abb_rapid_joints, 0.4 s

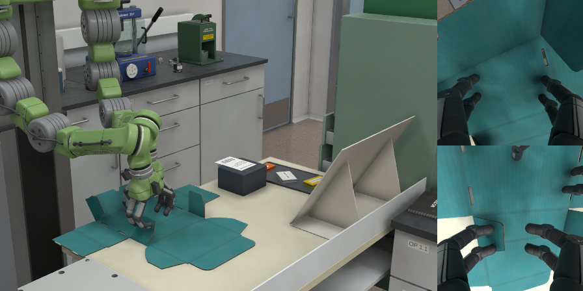R joints -9 22 27 54 149 124 59, 592 -58 862, 1 22 -97, 1 97 22, 46, tips 19 -31 131, 18 31 131, -18 31 131, -18 -31 131. L joints -23 -5 47 62 132 131 39, 476 28 837, 0 -1 -100, 44 90 0, 105, tips 19 60 147, 18 -61 147, -18 -61 146, -18 61 147. Torso joints 730. Base. Camera 1729 -1087 1607, -62 71 -33, 75 66 0
T_ROB_R: MoveAbsJ [-9.3,21.5,27.0,54.2,149.4,124.3,59.0], vmax, fine, tool0;
T_ROB_R: g_MoveTo 46.1;
T_ROB_R: Set_thumb [18.6,-31.1,130.7];
T_ROB_R: Set_index [18.4,31.0,131.0];
T_ROB_R: Set_middle [-18.4,31.4,130.8];
T_ROB_R: Set_ring [-18.4,-30.9,130.9];
T_ROB_L: MoveAbsJ [-23.0,-5.1,47.0,62.5,132.5,131.2,39.1], vmax, fine, tool0;
T_ROB_L: g_MoveTo 104.8;
T_ROB_L: Set_thumb [18.7,60.0,147.1];
T_ROB_L: Set_index [18.4,-60.8,147.1];
T_ROB_L: Set_middle [-18.4,-61.3,146.4];
T_ROB_L: Set_ring [-18.4,61.3,146.6];
Set_torso [729.6];
Set_base [0.0,0.0,0.0];

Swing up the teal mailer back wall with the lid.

T_ROB_R: MoveAbsJ [-9.1,18.8,33.2,52.7,132.4,132.5,51.4], vmax, fine, tool0;
T_ROB_R: g_MoveTo 46.0;
T_ROB_R: Set_index [18.4,31.4,130.6];
T_ROB_R: Set_middle [-18.4,30.8,130.5];
T_ROB_R: Set_ring [-18.4,-31.0,131.1];
T_ROB_L: MoveAbsJ [-23.0,-5.1,45.8,62.6,133.3,129.8,40.4], vmax, fine, tool0;
T_ROB_L: g_MoveTo 103.4;
T_ROB_L: Set_thumb [18.7,60.8,147.1];
T_ROB_L: Set_index [18.4,-58.9,147.1];
T_ROB_L: Set_middle [-18.4,-61.1,146.7];
T_ROB_L: Set_ring [-18.4,59.5,146.6];
Set_base [0.1,0.0,0.0];
